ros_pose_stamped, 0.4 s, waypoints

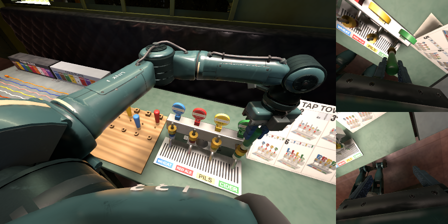R 309 -368 384, 0 0 -100, 0 -100 0, 110. L 448 -55 237, 0 0 -100, 56 -83 0, 29. Base. Head 32 45. Camera 98 43 584, 60 37 -71, 52 -85 0
right_pose: {position: {x: 0.3092, y: -0.3680, z: 0.3839}, orientation: {x: 1.000, y: 0.000, z: 0.000, w: 0.000}}
right_gripper: {position: 0.1100}
left_pose: {position: {x: 0.4479, y: -0.0547, z: 0.2369}, orientation: {x: 0.957, y: 0.291, z: 0.000, w: 0.001}}
left_gripper: {position: 0.0286}
base: {forward: 0.0000, left: 0.0000, turn_left: 0.000}
head: {pan: 0.551, tilt: 0.786}

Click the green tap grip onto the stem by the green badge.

right_pose: {position: {x: 0.3090, y: -0.3680, z: 0.3839}, orientation: {x: 1.000, y: 0.000, z: 0.000, w: 0.000}}
left_pose: {position: {x: 0.4479, y: -0.0547, z: 0.2228}, orientation: {x: 0.957, y: 0.291, z: -0.002, w: 0.000}}
left_gripper: {position: 0.0000}
base: {forward: -0.0002, left: -0.0001, turn_left: 0.000}
head: {pan: 0.550, tilt: 0.786}
